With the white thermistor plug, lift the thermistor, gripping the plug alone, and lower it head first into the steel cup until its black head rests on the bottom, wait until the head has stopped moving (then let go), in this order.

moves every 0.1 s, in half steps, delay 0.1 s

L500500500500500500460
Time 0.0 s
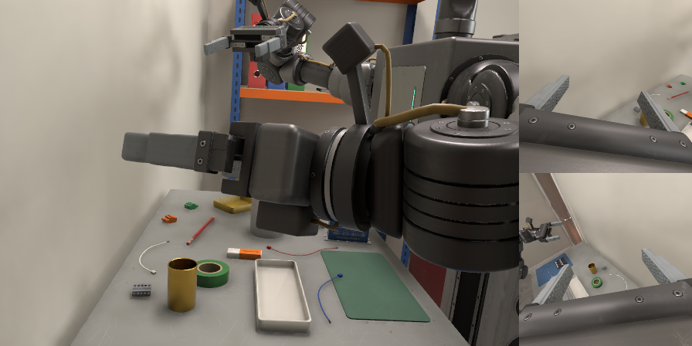C513 R484487471452529417414501550110e511488585 L485514341416507554553525581110e583556310

R500500503 L492500506499500498460
R498500504500502500500 L481504514499498496460
R494500512500504500500 L458510531496496488500
R490500517500506500500 L436520548494494479460
R486500525500506500500 L425530563491494472460
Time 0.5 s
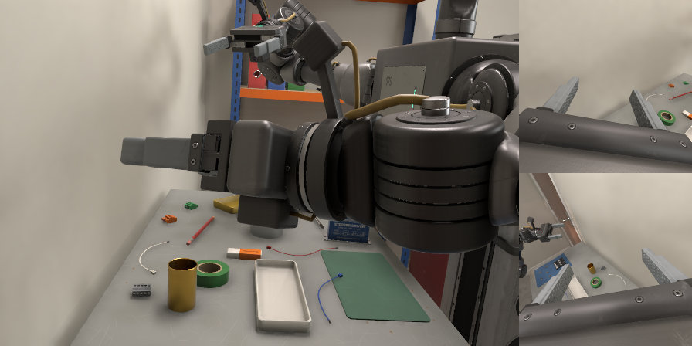C513 R484487473450529418415501552110e513488587 L478516347416514552554523581067e578551306

R484500529500508500500 L424540572490492467460
R482500533500510500500 L438546571489490466473e416416471
R484498535500512500500 L452546566489490466500e405426486
R484498539500512500500 L463548565489490466500e394448505
R484498542500512500500 L473550568491490464500e384450519
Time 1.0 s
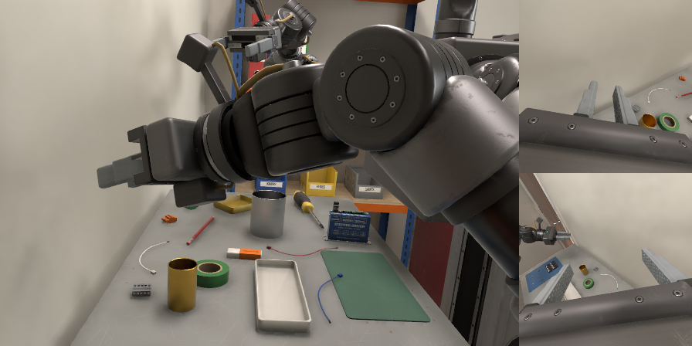C513 R479486481443529423419501559110e518489591 L463527363420542543553515584026e556533301

R482500546500514500500 L482552573490492463500e378448531
R482500546500514500500 L491550574488492464500e380442537
R483500545500514500500 L499548576488492464500e383432545
R487500542500512500500 L507548577488490464500e396412541
R488498541500512500500 L516546578489490466500e404392549
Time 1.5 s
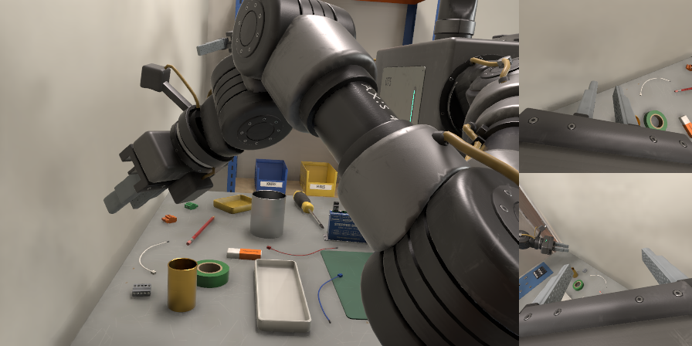C513 R475486491435529430427501568110e525490596 L461540382434568533550506587026e528518310

R492500539500510500500 L525548586489492466500e405390563
R492500536500510500500e519504508 L529552593489492466500e403400580
R493500530500508500500e521502512 L532556593490492467500e411416594
R494500525500508500500 L529560588492494473500e422434596
R496500518 L516564575495496484500e441464579
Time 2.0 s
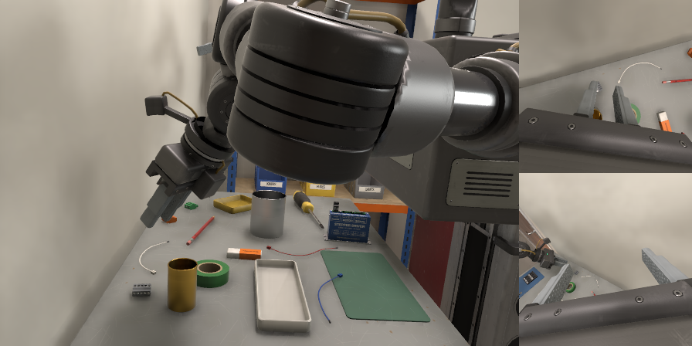C513 R473487500430529435432501574110e531491600 L467553404452585523544501590026e506496329

R499498508500504500500 L502560556e460484560
R500500503 L497548530e480496533
L497532512e492498513
Le500500500
hold
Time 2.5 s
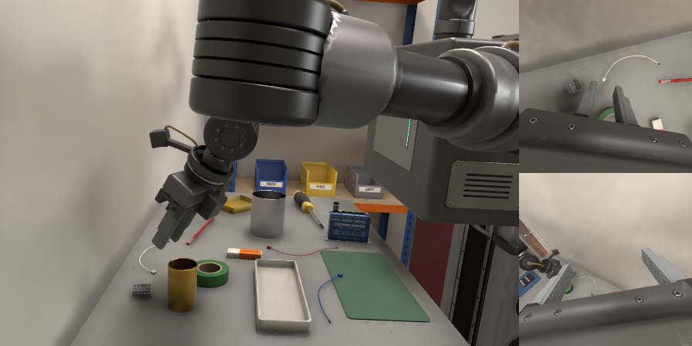C513 R473486501429529436434501575110e532491600 L467563411455586522544500590026e500494337

hold
hold
L492516503e498504501
L483532508499502498500e493508510
L476546511e493520510
L476550511500502500500e490532510
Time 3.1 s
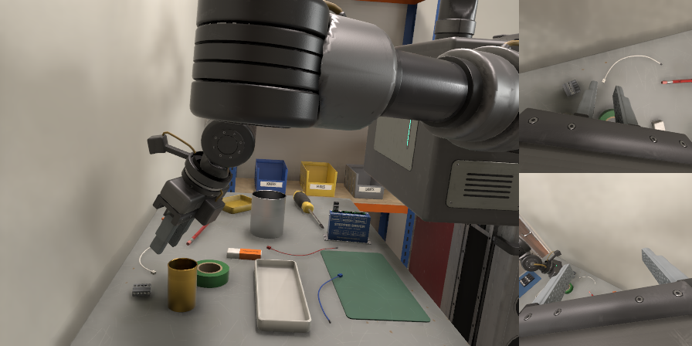C513 R473486501429529436434501575110e532491600 L465567412455587522544500590026e499495338

L479544508
L483536508
L489524506
L494514505
L497506502
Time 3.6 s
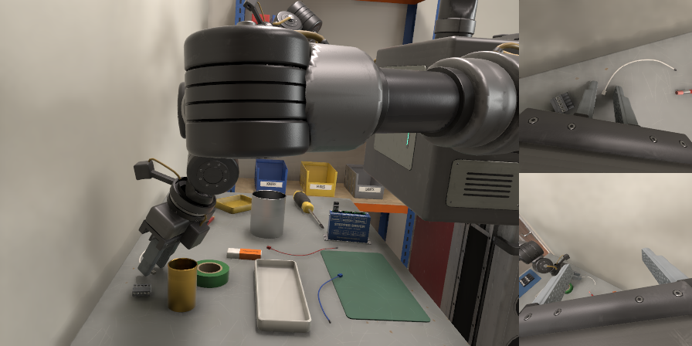C513 R473486501429529436434501575110e532491600 L460576414455587522545500589026e498502340

hold
hold
hold
L500502500500500500496
hold
hold
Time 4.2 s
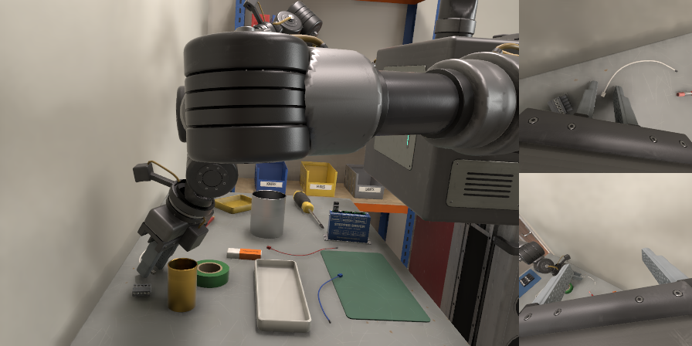C513 R473486501429529436434501575110e532491600 L460576415455586523545500589022e498502340

L499502498500500500496
hold
L499502498500500500496
hold
L500502500499500498496
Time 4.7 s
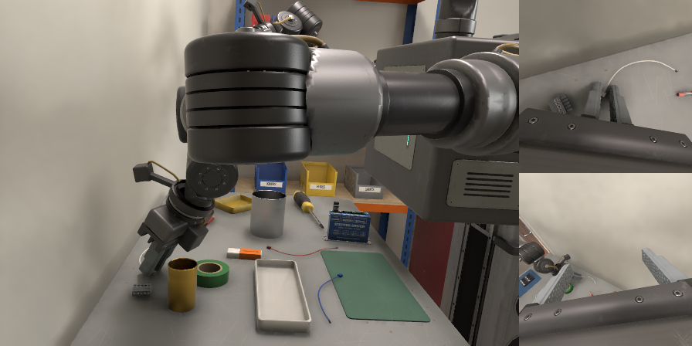C513 R473486501429529436434501575110e532491600 L460576415455586523545500589014e498502340

hold
L500502500500500500497
hold
L500502500500500500497
hold
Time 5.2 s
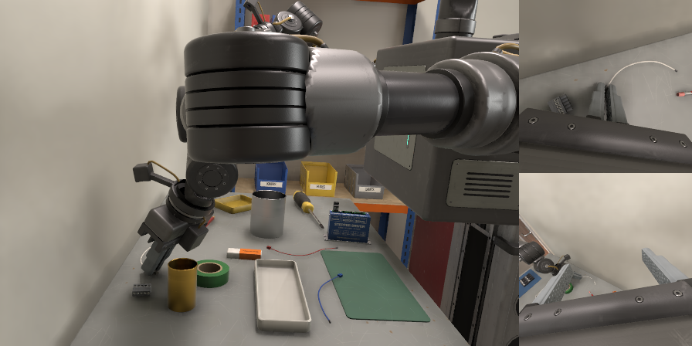C513 R473486501429529436434501575110e532491600 L460576415455587523545500589005e498502340

hold
L500496500500500500506
L500484500
L500462500
L500436500
L500414500
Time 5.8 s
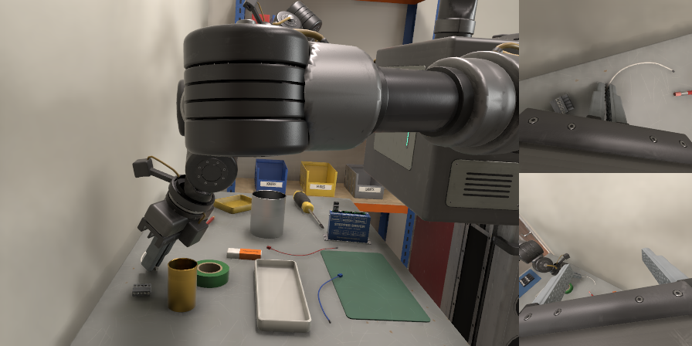C513 R473486501429529436434501575110e532491600 L460572415455587523545500589005e498497340

L500398500500504500500
L501390502500508500500
L504388505500510500500e521410494
L511390512501512502500e527398500
L520392523501514502500e526406508
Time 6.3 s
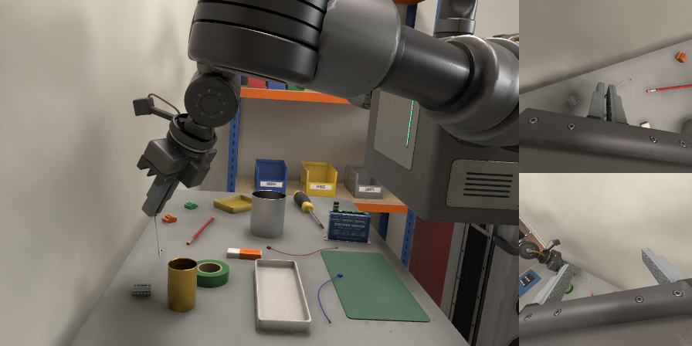C513 R473486501429529436434501575110e532491600 L460546415456586525549500587005e502477339

L532402539501514502500e519424516
L541412552500516500500
L551424562500516500500
L560434570501516502500
L565450577501516502500
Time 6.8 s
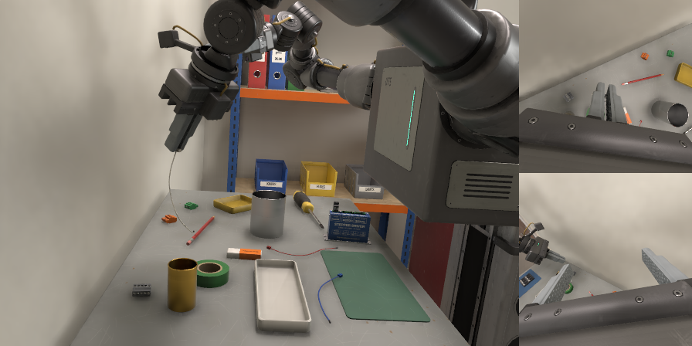C513 R473486501429529436434501575110e532491600 L470524426458586531560500580005e505460346

L568460581503518500500
L569470583503516500500
L571476585503516500500
L573484585501514502500
L575488587501514502500e502458586
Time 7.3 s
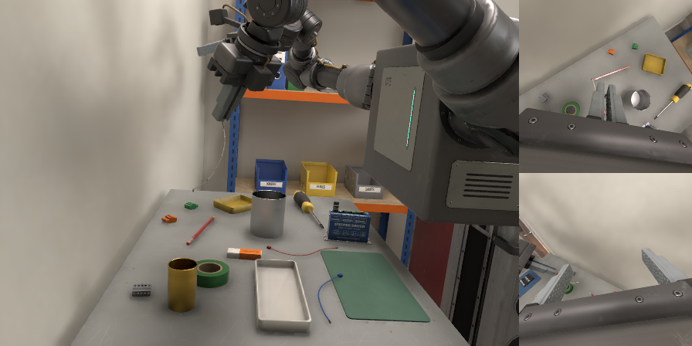C513 R473486501429529436434501575110e532491600 L487516447462584538570500571005e504450363

L572494583501512502500e506462588
L566496578500510500500e506468585
L556500565500508500500e507478577
L545498554e509480563
L534500539e507486547
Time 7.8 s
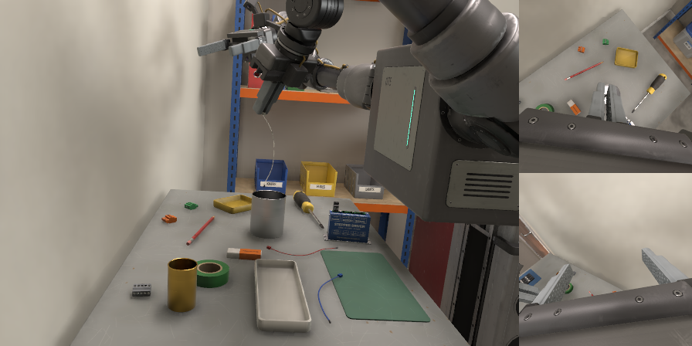C513 R473486501429529436434501575110e532491600 L503514466464584541576501565005e506443383

L522500526502502499500e506490531
L512500513e502496516
hold
hold
hold
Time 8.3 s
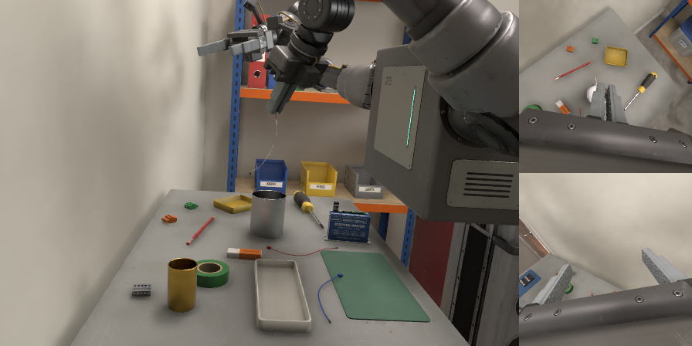C513 R473486501429529436434501575110e532491600 L507514470465584542577500564005e507441388

hold
hold
hold
hold
hold
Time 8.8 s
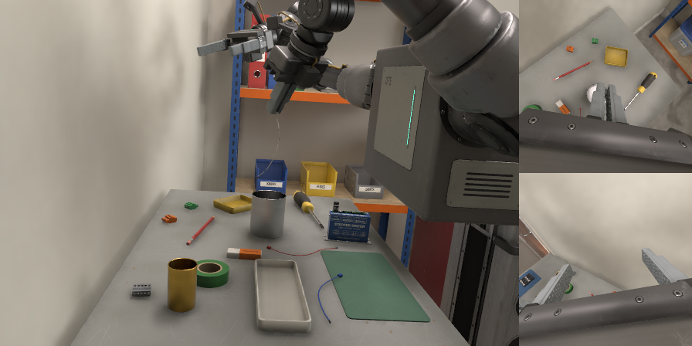C513 R473486501429529436434501575110e532491600 L507514470465584542577500564005e507441388

hold
hold
hold
hold
hold
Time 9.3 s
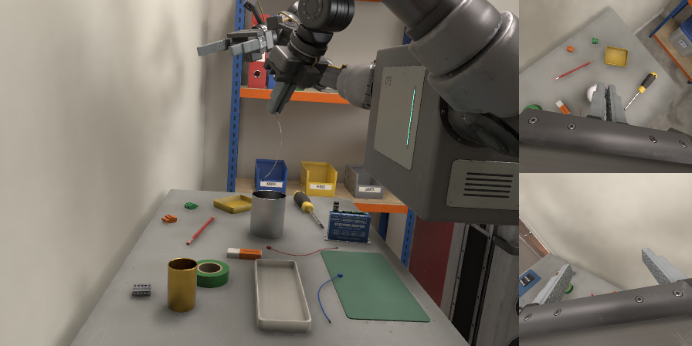C513 R473486501429529436434501575110e532491600 L507514470465584542577500564005e507441388

hold
hold
hold
hold
L505504496
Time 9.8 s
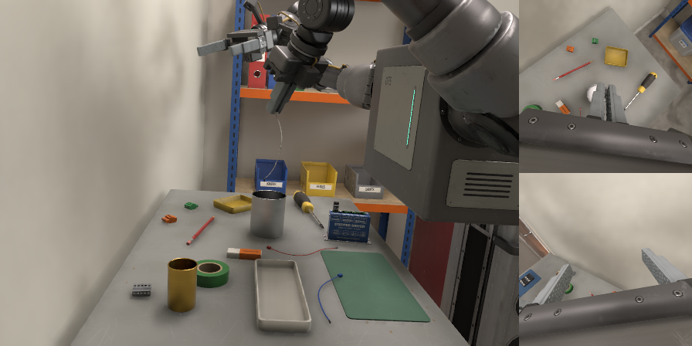C513 R473486501429529436434501575110e532491600 L507514470465584542577500564005e507441388

L510512493
L510528493
L506544495
L503556498
L502560499
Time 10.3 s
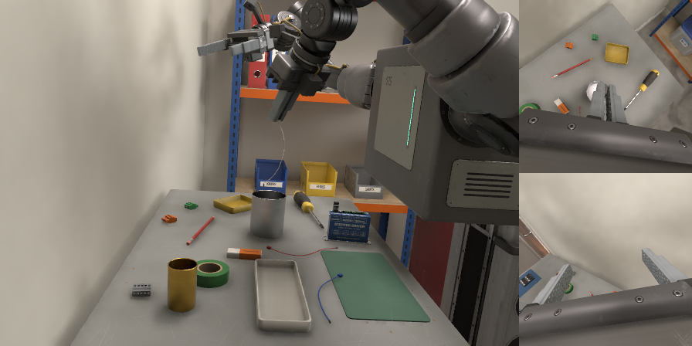C513 R473486501429529436434501575110e532491600 L508521469465584542577500564005e504445390

L502560499
L502562499
L502560499
L500560500
L500556500
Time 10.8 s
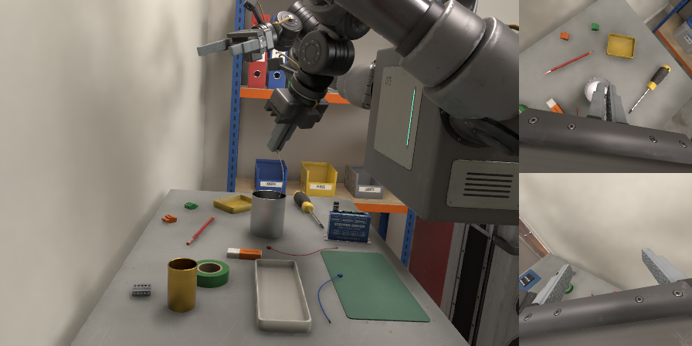C513 R473486501429529436434501575110e532491600 L509536469466584542577500564005e498455397

L500550500
L500542497
L500534497
L502522499
L500514500
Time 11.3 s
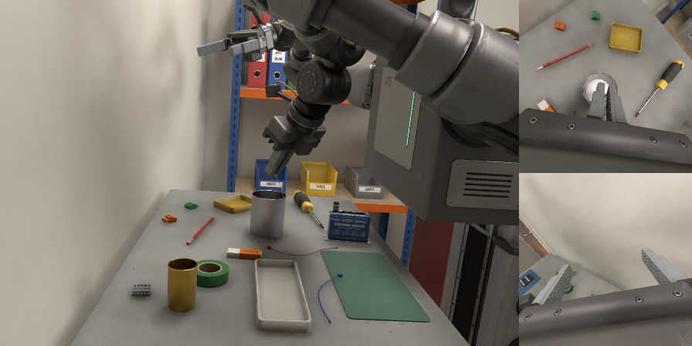C513 R473486501429529436434501575110e532491600 L508547469465584542577500564005e495463401

Le504496505
hold
hold
hold
hold
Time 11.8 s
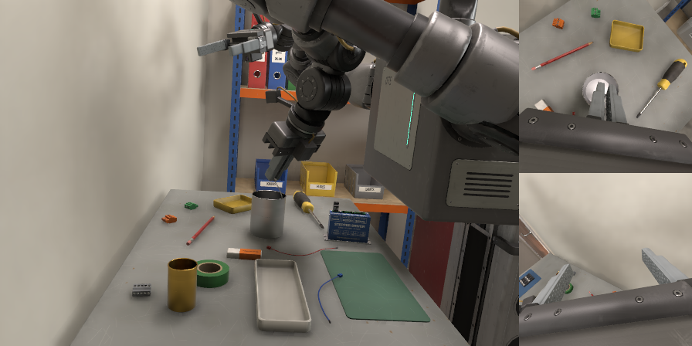C513 R473486501429529436434501575110e532491600 L508548469465584542577500564005e495462401

hold
L500500500
hold
hold
hold
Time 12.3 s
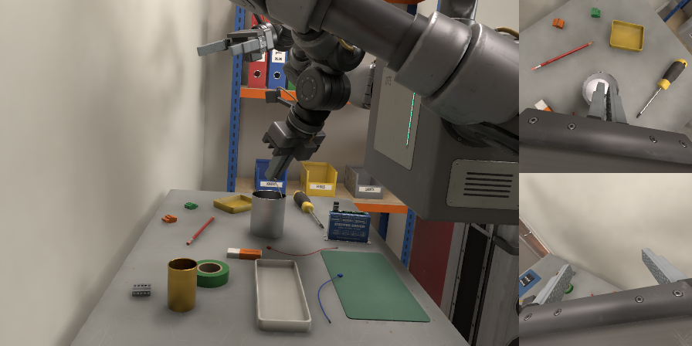C513 R473486501429529436434501575110e532491600 L508548469465584542577500564005e495462401

hold
hold
hold
hold
hold
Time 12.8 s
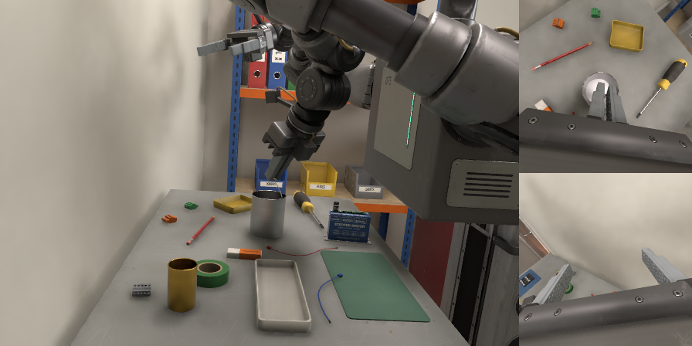C513 R473486501429529436434501575110e532491600 L508548469465584542577500564005e495462401

hold
hold
hold
hold
hold
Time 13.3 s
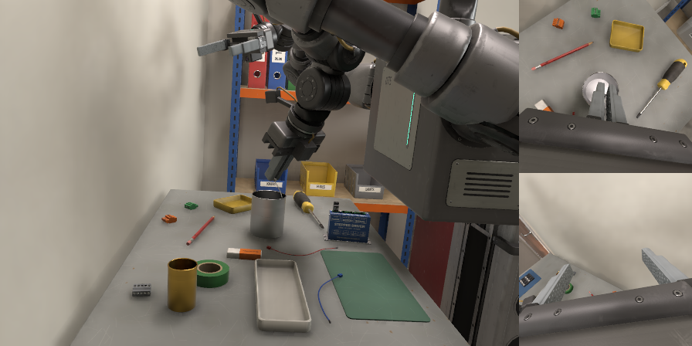C513 R473486501429529436434501575110e532491600 L508548469465584542577500564005e495462401

hold
hold
hold
L500500500500500500530
hold
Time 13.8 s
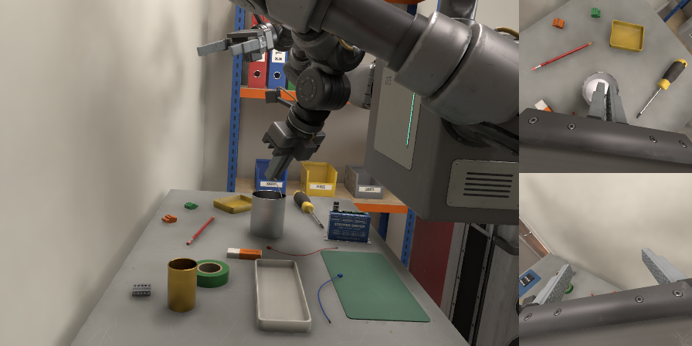C513 R473486501429529436434501575110e532491600 L508548469465584542577500564005e495462401

hold
hold
hold
hold
L502494499
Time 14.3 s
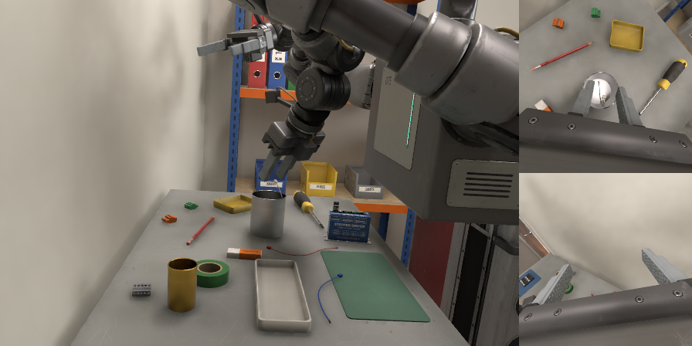C513 R473486501429529436434501575110e532491600 L508548469465584542577500564035e495462401

L502484496
L507464492
L512446486
L516432481
L519424476
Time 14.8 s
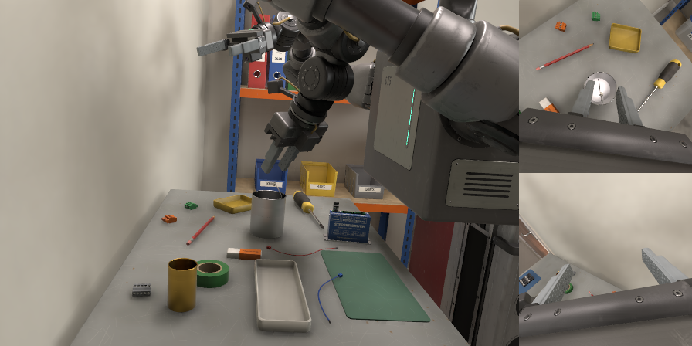C513 R473486501429529436434501575110e532491600 L510540467465584542577500564035e499454397

L522428476
L520436477
L516452481
L512466486
L507482492
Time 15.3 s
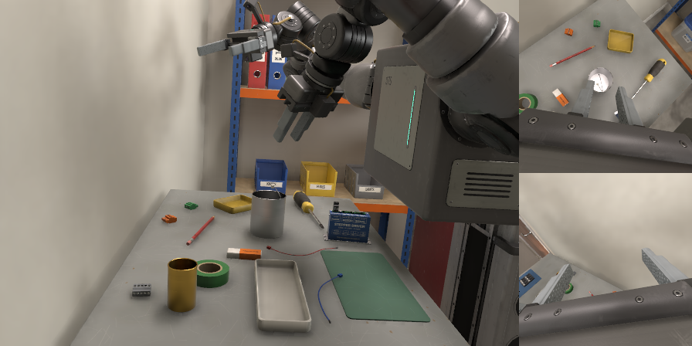C513 R473486501429529436434501575110e532491600 L514525462465584542577500564035e506442388

hold
hold
hold
hold
hold
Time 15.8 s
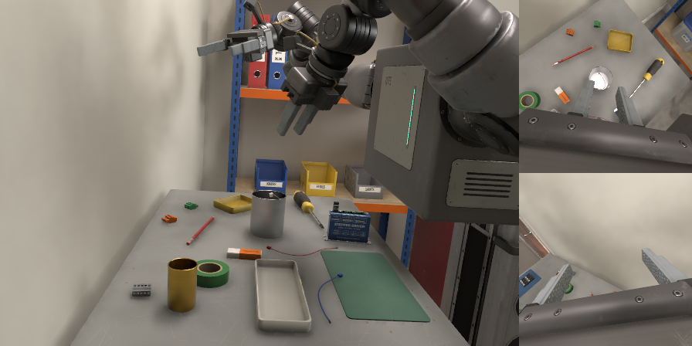C513 R473486501429529436434501575110e532491600 L515523461465584542577500564035e507441387

hold
hold
hold
hold
hold
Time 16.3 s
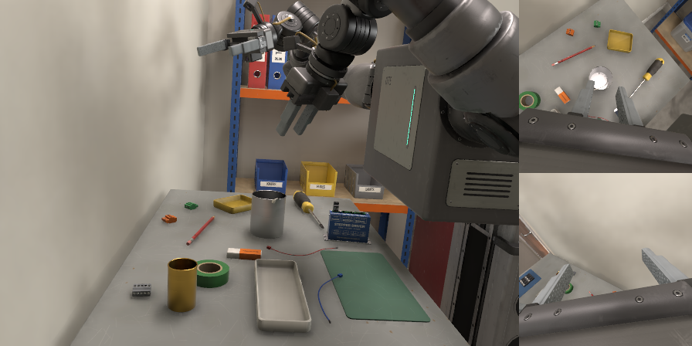C513 R473486501429529436434501575110e532491600 L515523461465584542577500564035e507441387

hold
hold
hold
hold
hold
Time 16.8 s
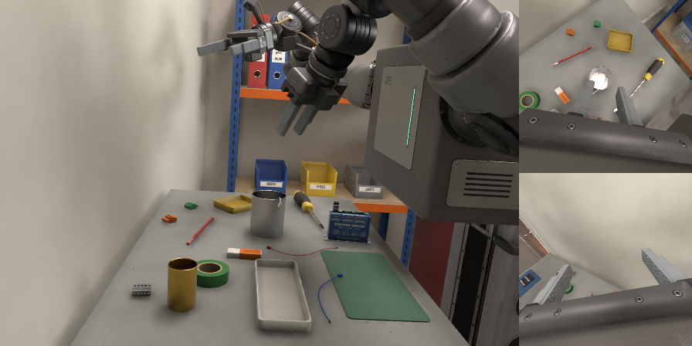C513 R473486501429529436434501575110e532491600 L515523461465584542577500564035e506441387

hold
hold
hold
hold
hold
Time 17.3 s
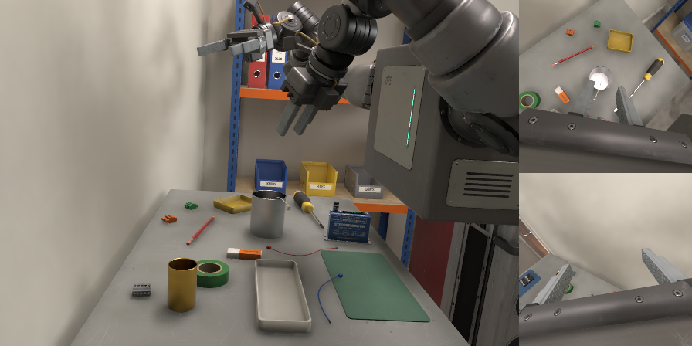C513 R473486501429529436434501575110e532491600 L515523461465584542577500564035e506441387

hold
hold
hold
hold
hold
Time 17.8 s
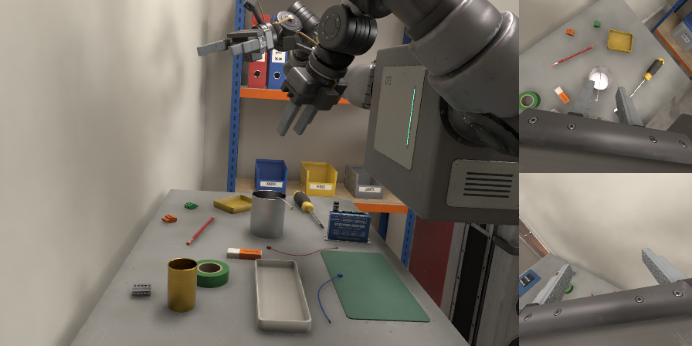C513 R473486501429529436434501575110e532491600 L515523461465584542577500564035e506441387

hold
hold
hold
hold
hold
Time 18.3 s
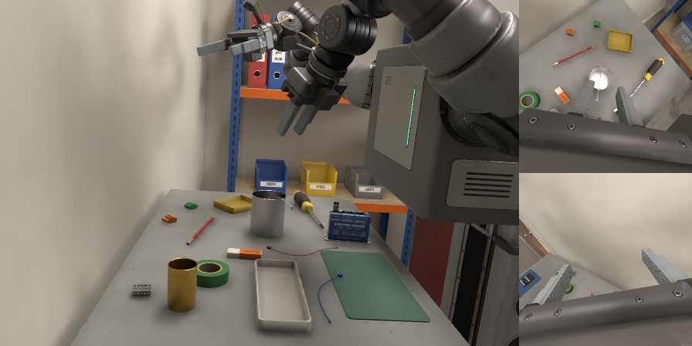C513 R473486501429529436434501575110e532491600 L515523461465584542577500564035e506441387

hold
hold
hold
hold
hold
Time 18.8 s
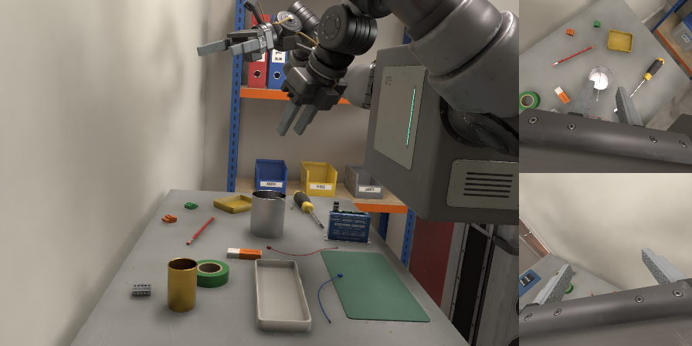C513 R473486501429529436434501575110e532491600 L515523461465584542577500564035e506441387

hold
hold
hold
hold
hold
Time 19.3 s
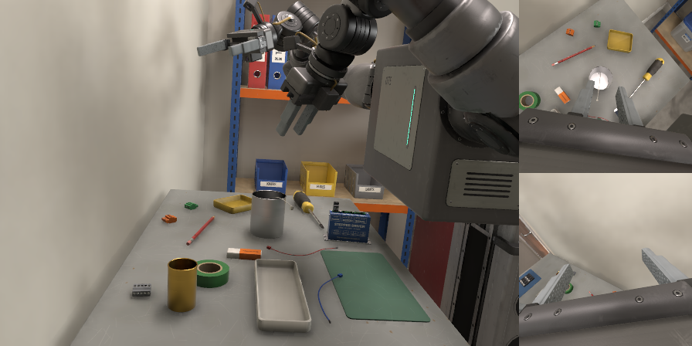C513 R473486501429529436434501575110e532491600 L515523461465584542577500564035e506441387

hold
hold
hold
hold
hold
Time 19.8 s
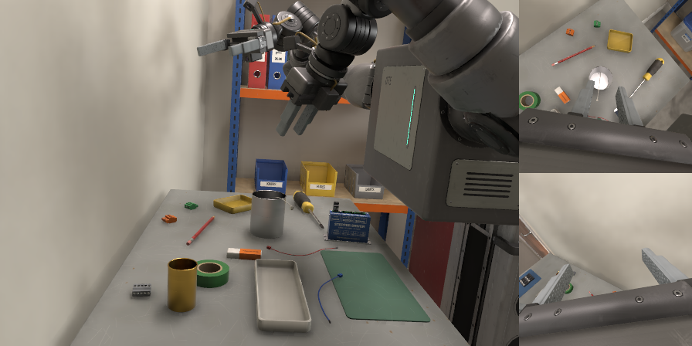C513 R473486501429529436434501575110e532491600 L515523461465584542577500564035e506441387

hold
hold
hold
hold
hold
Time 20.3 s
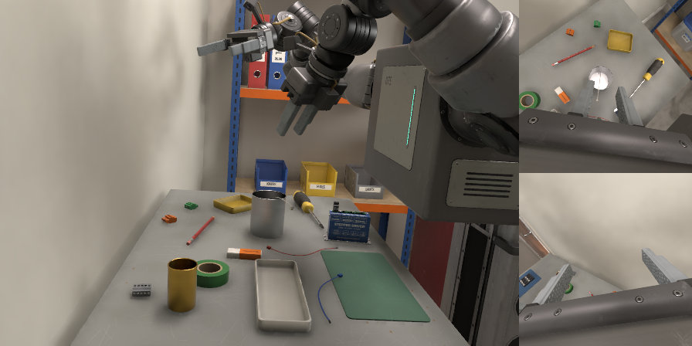C513 R473486501429529436434501575110e532491600 L515523461465584542577500564035e506441387

done
